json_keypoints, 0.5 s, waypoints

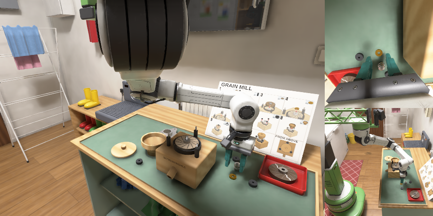R 719 -75 67, 0 0 -100, 1 100 0, 40. Camera 149 -194 516, 73 57 -38, 61 -79 -3
{"arm": {"points": [719.4, -74.5, 187.0, 719.2, -104.5, 67.1, 719.6, -44.9, 66.9]}}

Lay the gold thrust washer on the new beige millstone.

{"arm": {"points": [719.3, -73.9, 144.1, 719.0, -103.7, 24.1, 719.7, -44.0, 24.1]}}
